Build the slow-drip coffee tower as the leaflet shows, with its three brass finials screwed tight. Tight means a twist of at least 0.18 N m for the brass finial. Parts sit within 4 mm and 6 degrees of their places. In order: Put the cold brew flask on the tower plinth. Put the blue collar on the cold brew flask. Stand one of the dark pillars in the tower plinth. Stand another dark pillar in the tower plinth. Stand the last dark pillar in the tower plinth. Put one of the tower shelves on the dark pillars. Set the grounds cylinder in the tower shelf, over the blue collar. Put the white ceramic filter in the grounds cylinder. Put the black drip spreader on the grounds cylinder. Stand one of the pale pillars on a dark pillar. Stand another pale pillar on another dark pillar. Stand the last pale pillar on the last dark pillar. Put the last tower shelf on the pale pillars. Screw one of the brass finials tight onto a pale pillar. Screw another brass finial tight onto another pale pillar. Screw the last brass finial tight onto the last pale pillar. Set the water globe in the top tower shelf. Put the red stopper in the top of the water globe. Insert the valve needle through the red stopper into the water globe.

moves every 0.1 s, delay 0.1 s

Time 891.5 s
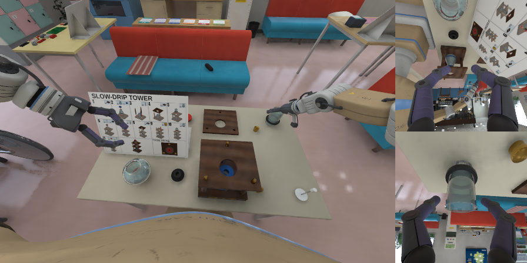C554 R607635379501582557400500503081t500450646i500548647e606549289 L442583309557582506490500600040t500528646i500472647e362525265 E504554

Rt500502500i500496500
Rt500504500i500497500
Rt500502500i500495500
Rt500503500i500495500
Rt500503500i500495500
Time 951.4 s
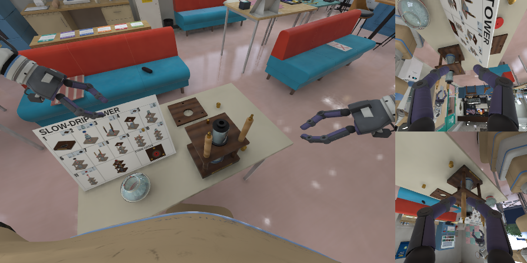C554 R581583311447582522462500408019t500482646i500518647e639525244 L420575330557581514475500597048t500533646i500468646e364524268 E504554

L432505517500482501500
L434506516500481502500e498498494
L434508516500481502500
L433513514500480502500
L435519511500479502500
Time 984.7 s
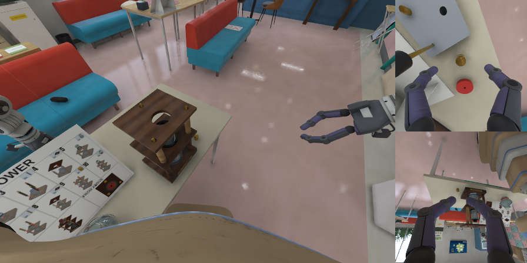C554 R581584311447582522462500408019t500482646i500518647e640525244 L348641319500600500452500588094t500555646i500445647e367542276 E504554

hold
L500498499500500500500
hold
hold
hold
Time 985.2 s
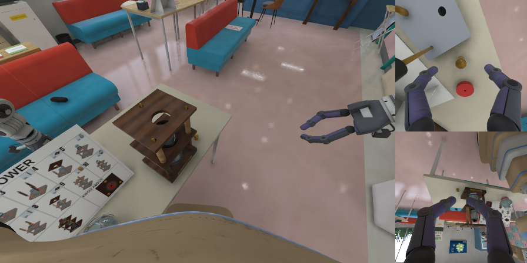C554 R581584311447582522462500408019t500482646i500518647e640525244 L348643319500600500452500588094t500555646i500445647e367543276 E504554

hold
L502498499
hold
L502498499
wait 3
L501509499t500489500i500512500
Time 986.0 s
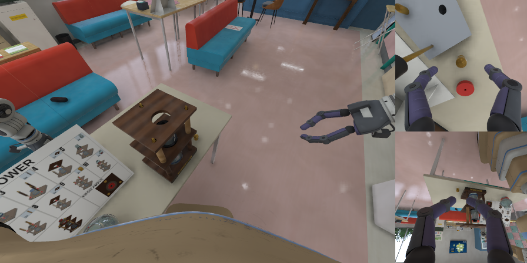C554 R581584311447582522462500408019t500482646i500518647e640525244 L348643319500600500452500588094t500555646i500445647e367543276 E504554

L501518499
L500520499t500491500i500512500
L500515499t500495500i500512500
L501508499i500512500
L501502499t500496500i500505500
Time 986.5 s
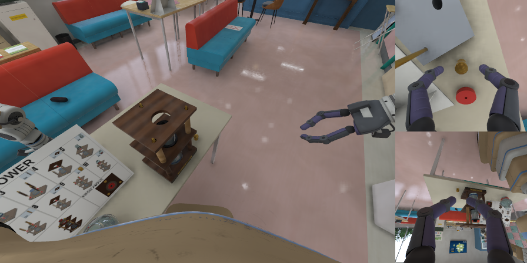C554 R581584311447582522462500408019t500482646i500518647e640525244 L348650319501600500452501588069t500544646i500458647e370548279 E504554

Lt500492500i500505500
Lt500497500i500505499
Lt500490498i500517496
Lt500495500i500505500
Lt500495500i500503501
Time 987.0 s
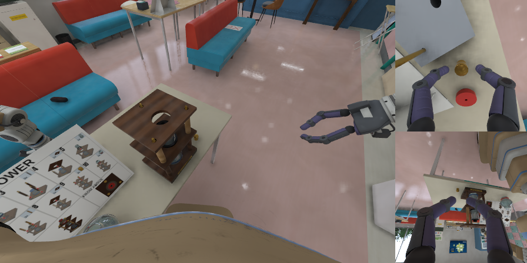C554 R581584311447582522462500408019t500482646i500518647e640525244 L348651319500600500452500588049t500536646i500471646e370548279 E504554

Lt500496501i500501502
Lt500496500i500504500
Lt500495500i500505500
Lt500495500i500505500
Lt500495500i500504500
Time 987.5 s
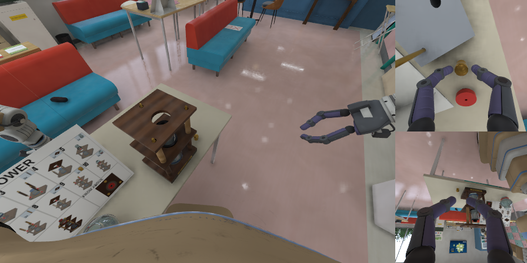C554 R581584311447582522462500408019t500482646i500518647e640525244 L348651319500600500452500588035t500528646i500477646e370548279 E504554

Lt500495500i500505500
Lt500495500i500505500
Lt500495500i500499500
Lt500495498i500509497
Lt500487495i500522491
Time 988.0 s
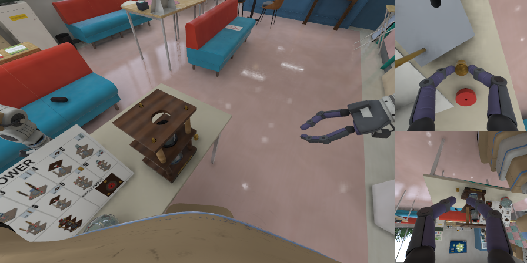C554 R581584311447582522462500408019t500482646i500518647e639525244 L348651319500600500452500588025t500521646i500480647e370548279 E504554

Lt500480491i500533484
Lt500479491i500532484
Lt500478490i500532483
hold
hold
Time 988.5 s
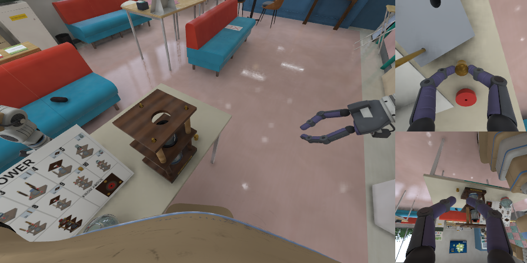C554 R581584311447582522462500408019t500482646i500518647e640525244 L348651319500600500452500588021t500520645i500483646e370548279 E504554

L501490499
L502481500
L509473505500497501500
L516468511500493501500
L527463519499488500500
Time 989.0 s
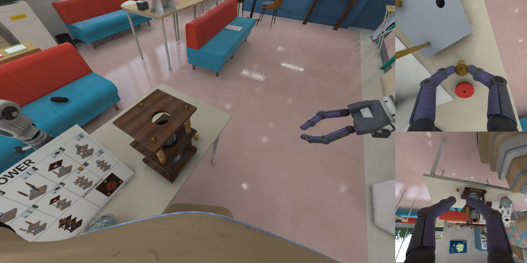C554 R581584311447582522462500408019t500482646i500518647e640525244 L350644320499600500449500586021t500520645i500483646e368544277 E504554

L534459525499484500500
L540457529499482501500
L543456530499481501500
L546455529499481500500e524478527
L546456526499481500500e527470527
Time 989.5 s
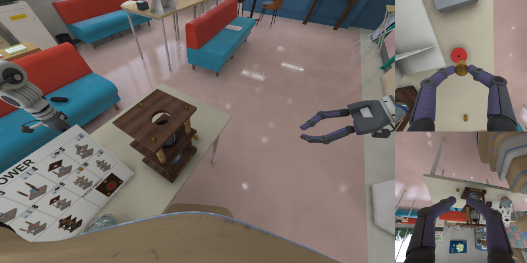C554 R581584311447582522462500408019t500482646i500518647e640525244 L369623334499600499426499568021t500520645i500483646e372536284 E504554

L546455518499482500500e525468521
L547454509499484500500e523464514
L548454498500486500500e517462505
L548453489500487499500e513462498
L548453482500488499500e511462493
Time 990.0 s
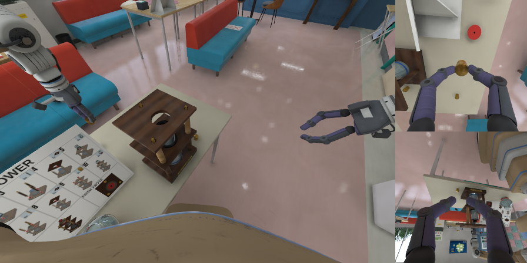C554 R580584310447582522462500408019t500482646i500518647e639525243 L392600340498600499410499544021t500520645i500483646e382518291 E504554

L547454478500489499500e513462492
L547455476500490499500e516462491
L547456474499491499500e519462489
L548457473499492499500e521465489
L549460473499492498500e522468489
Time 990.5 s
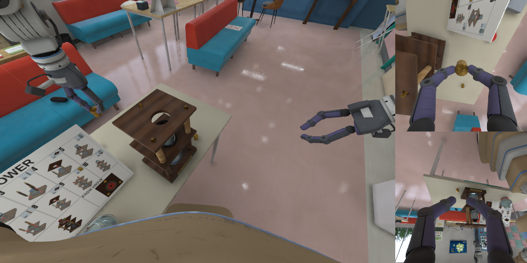C554 R580584311447582522462500408019t500482646i500518647e639525244 L416577329498600500403498526021t500520645i500483646e388498285 E504554

L552465471499492498500e524471490
L554471469499492499500e524477494
L557479468500493499500e525484500
L558486468500493498500e526489504
L557492467499494498500e529491507
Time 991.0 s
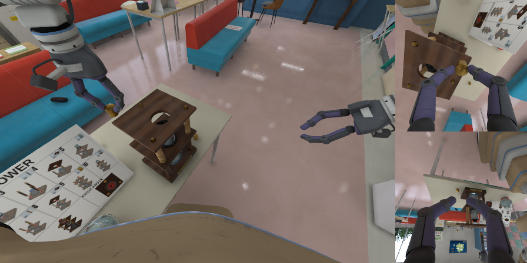C554 R580584311447582522462500408019t500482646i500518647e639525244 L444563315498600501401498512021t500520645i500483646e400485281 E504554

L555496468499494498500e531494508
L547502472499495498500
L536507478499496498500
L520510487
L508511494
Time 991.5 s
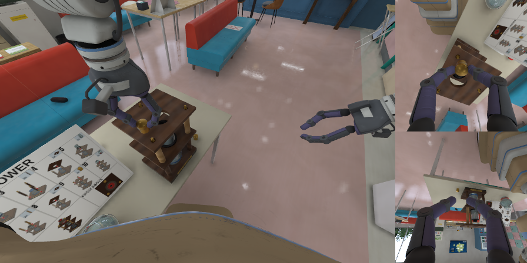C554 R580584311447582522462500408019t500482646i500518647e639525244 L467564302499600500400499502021t500520645i500483646e414481284 E504554

L502507497
hold
L500499498
hold
L499499499
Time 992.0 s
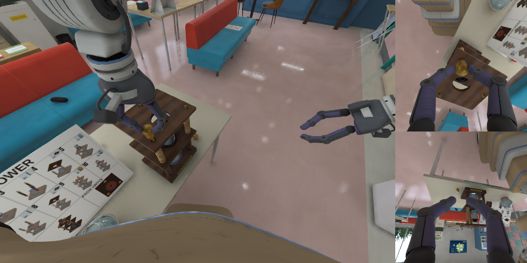C554 R580583311447582522462500408019t500482646i500518647e639525244 L468566301500600500400500502021t500520645i500483646e415483286 E504554

hold
L498499500
L497500500
hold
hold
hold
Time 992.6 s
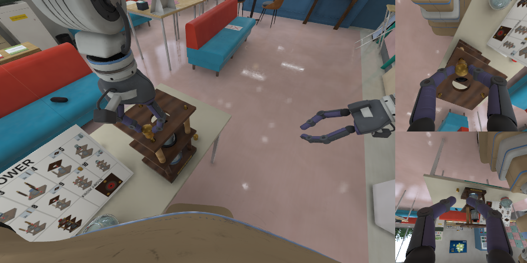C554 R580584311447582522462500408019t500482646i500518647e639525244 L468567301500600500400500502021t500520645i500483646e415483286 E504554

L499504498501500500500
L500509497
L500511497
L499509498
L499508499
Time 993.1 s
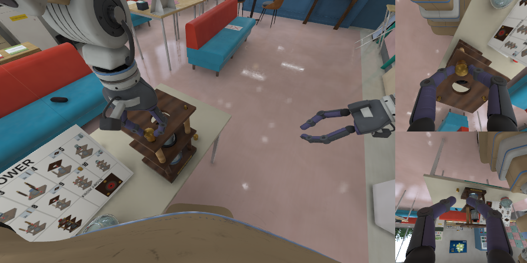C554 R580584311447582522462500408019t500482646i500518647e639525244 L468571301500600500400500502021t500520645i500483646e415485288 E504554

L499507499
L499504499
hold
hold
R487496501501501502500t500494500i500506500 L499502498
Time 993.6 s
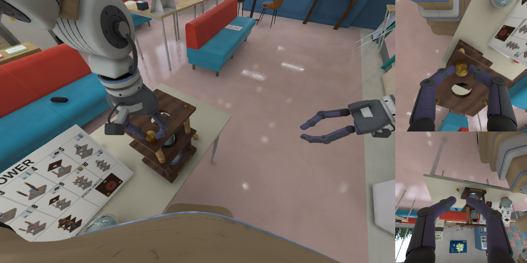C554 R580584311447582522462500408019t500482646i500518647e639525244 L468573301500600500400500502021t500520645i500483646e415486290 E504554

R473494505502502503500t500482500i500518500 L499504498500503500500
R457492508502503504500t500471500i500529500 L498504499500522500500e503499500
R446490510502504505500t500472500i500529500 L497504499500543500500e503498499
R438489512502504505500 L497504499500554500500e503498499
R435488513503504505500 L498503498500556500500e503499499
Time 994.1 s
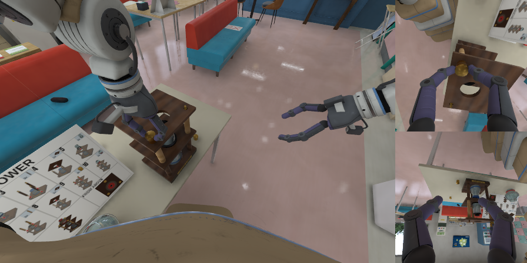C554 R562581315443578526457500410079t500451646i500547647e636522251 L468574301500600501408500540021t500520645i500483646e415486289 E504554

R433488512503503505500 L498503498500557500500
R432488512503503506500t500499500 L498504498500557500500
R433488512503504506500e463486543 L497504499500557500500e503498498
R434488511503504506500e458486541 L497503499500556501500
R433489511504504506500e452489540 L498503498500557501500
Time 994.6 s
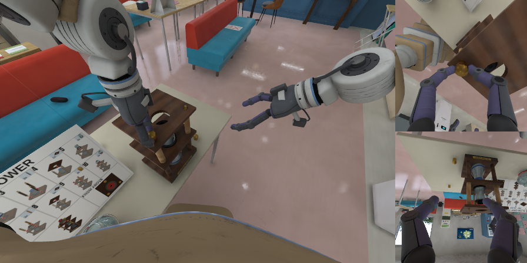C554 R528575322439572533452500412089t500447646i500552647e622514273 L468574301501600500484500599021t500520645i500483646e416484287 E504554

R433491512504504505500 L498504499500556500500
R434494512504504505500 L498503499500556500500
R436497512504504505500 L498503499500556500500
R446503512503504505500e452507523 L499504499500557500500e503498499
R456507513503503504500e460511517 L499503499500558500500e503498498
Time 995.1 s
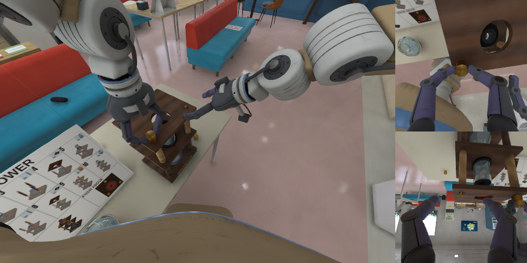C554 R495573328436565541447500415089t500447646i500552647e596511291 L468574301500600500573500568021t500520645i500483646e417482286 E504554

R471510511502502503500e473513512 L499503499500556500500
R482510509 L500504500500556500500
R488510508 L500504500500557500500
R489510507 L500503499500557500500e505498498
R489509507 L500503499500557500500
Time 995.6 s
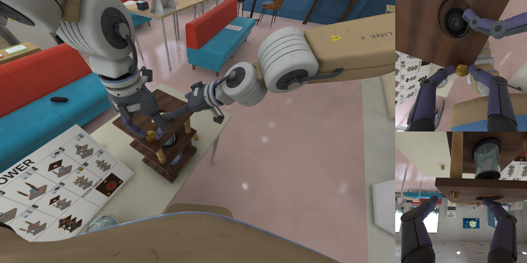C554 R483579334435562543445500417089t500447646i500552647e582516297 L468574301500600500597499475021t500520645i500483645e418481284 E504554

R490507505 L500503499500556500500
R494504503501500500500 L500504499500557500500
L500504498500557500500e506497498
L500503498500557500500
R501499499 L500503498500553500500
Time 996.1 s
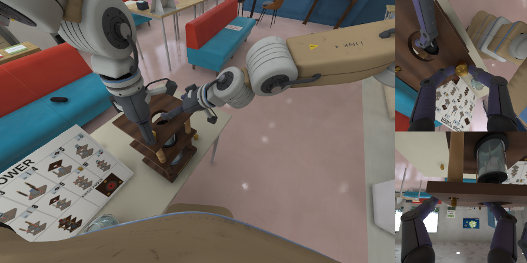C554 R480582336434562544445500417089t500447646i500552647e578519299 L468574301500600500532500405021t500520645i500483645e420479282 E504554

L500501498500534500500
L500498498500515500500
L500498498
hold
hold
hold
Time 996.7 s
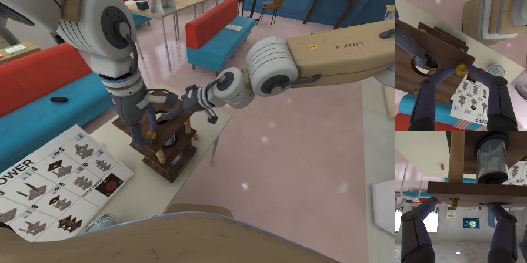C554 R480582336435562544445500417089t500447646i500552647e578519298 L468574301500600500492500400021t500520645i500483646e420477280 E504554

hold
R501499498 L502498498
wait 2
R501499499
hold
Rt500506500i500496500 Lt500482493i500526488
Lt500493498i500510497
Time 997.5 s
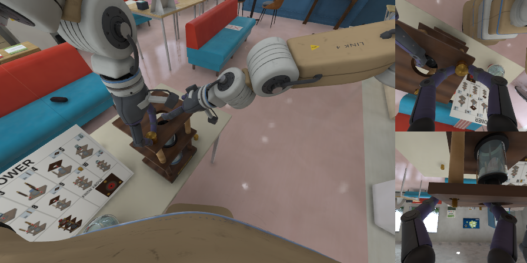C554 R480582336435562544445500417089t500447646i500552647e578519298 L469574301500600500492500400021t500520645i500483646e421477280 E504554

Ri500496500 Lt500501500i500499500
Ri500496500 Lt500503500i500497500
Ri500496500 Lt500505500i500496500
Rt500501500i500496500 Lt500506500i500493500
Rt500502500i500495500 Lt500504500i500493500
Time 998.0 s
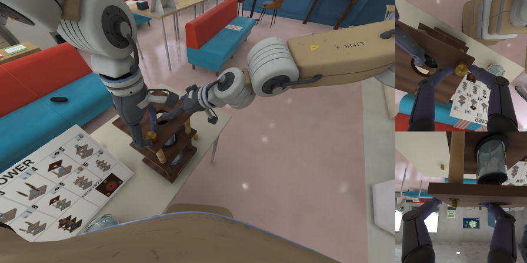C554 R480582336435562544445500417077t500453646i500546647e578519298 L469573301500600500492500400030t500525645i500479646e421477280 E504554

Rt500503500 Lt500501500i500495500
Rt500503500i500495500
Rt500503500i500495500
Rt500504500i500495500
Rt500505500i500501500
Rt500501500i500499500
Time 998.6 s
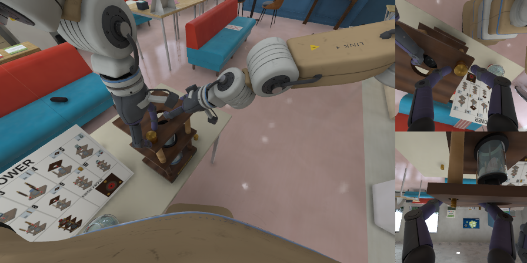C554 R480582336435562544445500417066t500457646i500540647e578519298 L469573301500600500492500400038t500527645i500473646e421477280 E504554

Rt500508499i500486498
Rt500516497i500471494
Rt500524495i500463489
L500499498500498500500
Rt500525495i500463489 L500499498500481501500
L501499499500460501500
